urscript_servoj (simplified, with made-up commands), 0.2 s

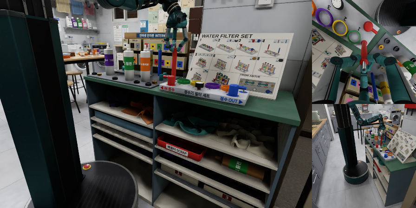R joints -45 15 92 -37 -90 -116, 417 241 948, 0 1 -100, -91 42 0, 16, tips 0 -17 151, 14 8 150, -13 8 151. Torso joints 824. Base. Camera 384 -621 983, -6 94 -35, 100 7 2
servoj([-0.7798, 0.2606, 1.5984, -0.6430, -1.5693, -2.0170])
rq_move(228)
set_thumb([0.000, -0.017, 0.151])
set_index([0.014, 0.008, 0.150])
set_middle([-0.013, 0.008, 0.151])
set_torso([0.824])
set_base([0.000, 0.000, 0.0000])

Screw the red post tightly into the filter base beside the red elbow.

servoj([-0.7825, 0.3756, 1.4246, -0.7109, -1.8631, -1.5693])
rq_move(253)
set_thumb([0.000, -0.012, 0.149])
set_index([0.008, 0.004, 0.147])
set_middle([-0.006, 0.004, 0.148])
set_base([0.000, 0.000, -0.0001])
